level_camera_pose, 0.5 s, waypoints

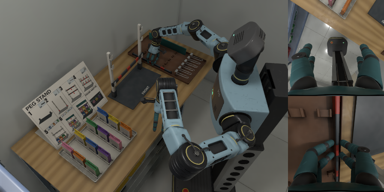R 59 1206 1300, -16 96 -22, -57 -27 -78, 12, tips 19 -12 131, 19 17 131, -19 14 132, -19 -12 131. L 72 921 634, -5 100 6, 8 -5 100, 112, tips 19 66 131, 19 -66 131, -19 -66 131, -19 66 131. Base. Camera 2015, 0 77 63, 100 0 0
R515801575484596478443473422012t500500500i500500500m500500500r500500500 L518730409495600506508495600112t500500500i500500500m500500500r500500500 B500500500

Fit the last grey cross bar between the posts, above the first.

R515801575484596478443473422002t500507498i500492498m500490496r500511497
